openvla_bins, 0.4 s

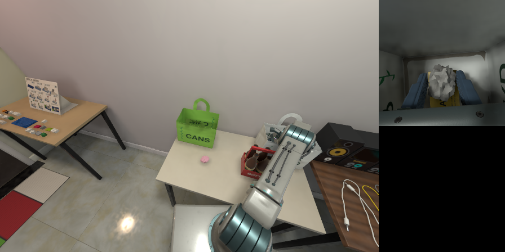R 547 153 926, -39 58 72, 29 -66 69, 42. Base. Head 1 44. Camera 1528, 0 -72 -69

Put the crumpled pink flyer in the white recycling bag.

128 114 114 128 128 128 172 128 128 128 128 128
